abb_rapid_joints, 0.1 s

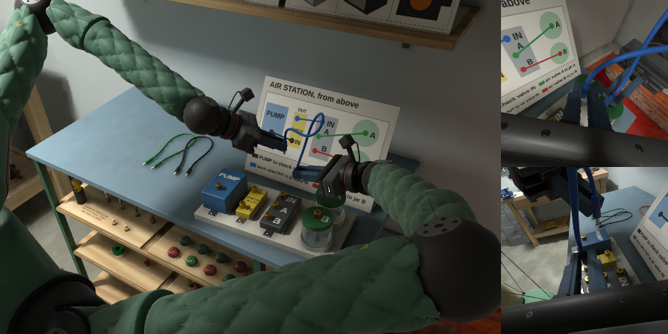R joints -46 129 30 110 20 55 -114, 698 -196 219, -12 95 -27, 99 13 0, 10. L joints 125 27 -116 123 -137 38 89, 712 -127 266, 64 -58 -50, -67 -74 0, 10. Torso joints 532. Base. Camera -58 -732 941, 59 54 -60, 65 -76 -5
T_ROB_R: MoveAbsJ [-45.7,129.3,30.3,109.5,20.2,54.5,-114.5], vmax, fine, tool0;
T_ROB_R: g_MoveTo 10.3;
T_ROB_L: MoveAbsJ [125.2,26.8,-116.2,122.8,-137.2,37.9,89.2], vmax, fine, tool0;
T_ROB_L: g_MoveTo 10.3;
Set_torso [531.6];
Set_base [0.0,0.0,0.0];

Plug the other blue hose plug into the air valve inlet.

T_ROB_R: g_MoveTo 0.0;
T_ROB_L: g_MoveTo 0.0;
